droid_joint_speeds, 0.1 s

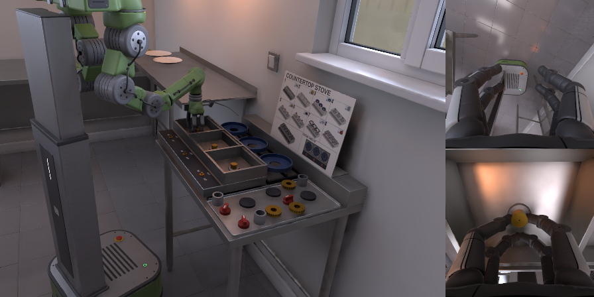R joints -13 -23 69 60 131 133 -110, 454 -115 66, 0 0 -100, -28 -96 1, 19, tips 18 -17 146, 18 17 146, -18 5 145, -18 -5 145. L joints 88 -60 85 86 123 143 -141, 90 454 121, 0 0 -100, 100 6 0, 60, tips 18 38 147, 18 -38 146, -18 -38 146, -18 38 146. Torso joints 754. Base. Camera -552 -1326 728, 63 64 -43, 73 -69 5

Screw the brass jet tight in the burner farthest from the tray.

[-0.04, 0.08, -0.27, 0.30, -0.05, 0.06, 1.37, 0.97, 0.000, 0.000, 0.000, 0.000, 0.000, 0.000, 0.000, 0.000, 0.000, 0.000, 0.000, 0.000, 0.00, 0.00, 0.00, 0.00, 0.00, 0.00, 0.00, 0.52, 0.000, 0.000, 0.000, 0.000, 0.000, 0.000, 0.000, 0.000, 0.000, 0.000, 0.000, 0.000, 0.000, 0.000, 0.000, 0.00]
